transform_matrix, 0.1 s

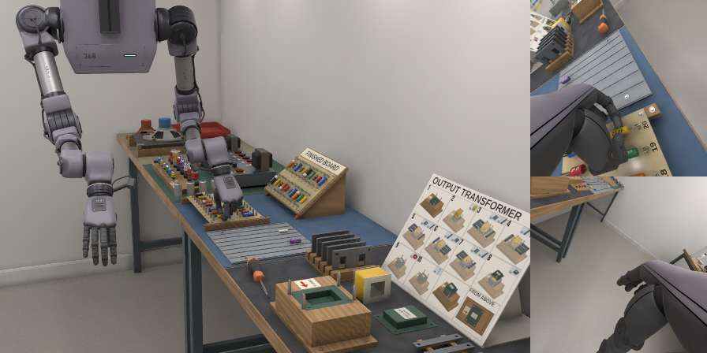R 621 -38 901, 0 -1 -100, 100 0 0, 96, tips 15 -12 123, 26 105 124, 5 106 125, -16 106 122, -40 102 103. L 238 319 833, -24 -6 -97, -91 -33 24, 0, tips 15 -36 108, 22 -56 110, 5 -45 63, -12 -43 55, -28 -40 51. Base. Camera 2176 -24 1516, -94 23 -27, 24 97 1
right matrix: 0.001 1.000 0.002 0.621 1.000 -0.001 -0.012 -0.038 -0.012 0.002 -1.000 0.901; gripper: 0.096; thumb: 0.015 -0.012 0.123; index: 0.026 0.105 0.124; middle: 0.005 0.106 0.125; ring: -0.016 0.106 0.122; little: -0.040 0.102 0.103
left matrix: 0.331 -0.913 -0.237 0.238 -0.943 -0.327 -0.060 0.319 -0.023 0.243 -0.970 0.833; gripper: 0.000; thumb: 0.015 -0.036 0.108; index: 0.022 -0.056 0.110; middle: 0.005 -0.045 0.063; ring: -0.012 -0.043 0.055; little: -0.028 -0.040 0.051
base: 0.000 0.000 0.000

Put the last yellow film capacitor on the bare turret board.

right matrix: 0.001 1.000 0.002 0.621 1.000 0.000 -0.011 -0.038 -0.011 0.002 -1.000 0.901
left matrix: 0.332 -0.913 -0.237 0.238 -0.943 -0.327 -0.059 0.319 -0.023 0.243 -0.970 0.829; thumb: 0.017 -0.043 0.105; index: 0.022 -0.049 0.106; ring: -0.012 -0.042 0.056; little: -0.027 -0.040 0.051
